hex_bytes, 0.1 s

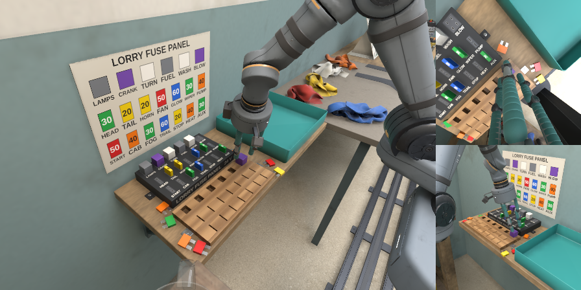R 93 467 589, -2 96 29, 65 -21 73, 42. Base. Camera 542, 2 61 79, 100 -3 0

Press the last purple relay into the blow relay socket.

80080780288E83395DAC4800800800
